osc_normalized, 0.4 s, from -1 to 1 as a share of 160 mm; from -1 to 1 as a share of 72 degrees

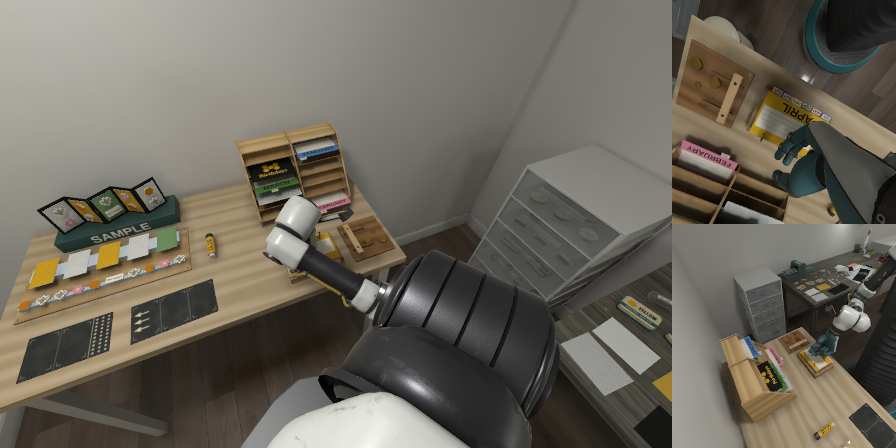R 404 -441 119, 66 -60 -44, -33 30 -90, 12, tips 15 33 124, 24 61 125, 6 60 125, -10 40 66, -22 39 59. Base. Head -55 48. Camera 35 -70 710, 39 -54 -74, -82 -58 0

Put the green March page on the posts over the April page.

[0.506, -0.260, 0.060, 0.013, 0.017, 0.000, 0.75, 0.000, 0.000, 0.000, 0.000, 0.000, 0.000, 0.000, 0.000, 0.000, 0.000, 0.000, 0.000, 0.004, 0.001, 0.009, 0.000, 0.000, 0.000, 0.000, 0.000]
